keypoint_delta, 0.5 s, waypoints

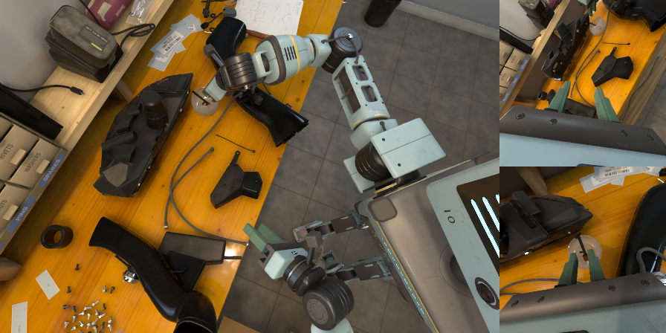R -113 696 481, -51 81 30, 51 0 86, 20. L 33 606 37, -60 48 64, 66 75 5, 45. Camera 1770, 3 95 30, 100 -3 0

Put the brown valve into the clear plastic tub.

R538422478501502500501501500 L500500500
